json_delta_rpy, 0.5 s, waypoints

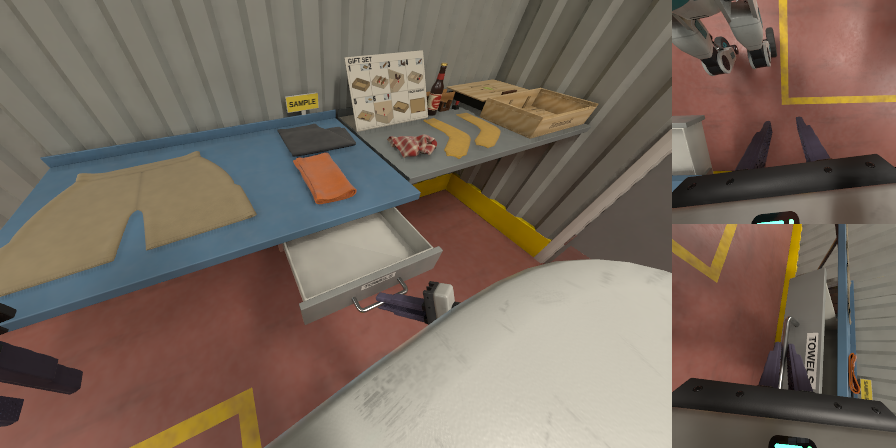R 298 -281 731, 77 40 -49, 56 -7 82, 12. L 359 238 947, 0 0 -100, 1 100 0, 45. Base. Head -32 46. Camera 139 -42 1282, 59 -37 -72, -52 -85 0

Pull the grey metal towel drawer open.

{"right": {"position": {"x": -25.6, "y": 3.5, "z": 0.0}, "rotation": {"roll": 0.1, "pitch": 0.1, "yaw": -0.1}, "grip": 0.07}, "left": {"position": {"x": -0.3, "y": 0.1, "z": 0.3}}, "base": {"forward": -0.1, "left": 0.0, "turn_left": 0.0}, "head": {"pan": 0.1, "tilt": 0.0}}
